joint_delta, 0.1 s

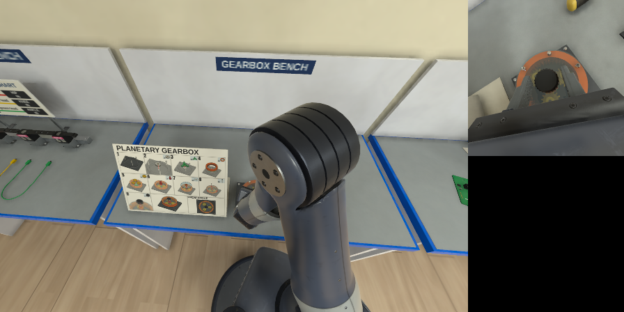R joints -64 40 125 -109 37 -20, 333 267 96, 69 11 -72, 15 -99 0, 51. Torso joints 534. Base. Camera 5 191 751, 53 30 -80, 49 -87 0

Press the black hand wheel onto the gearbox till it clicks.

R500493500508498490500 B500500500
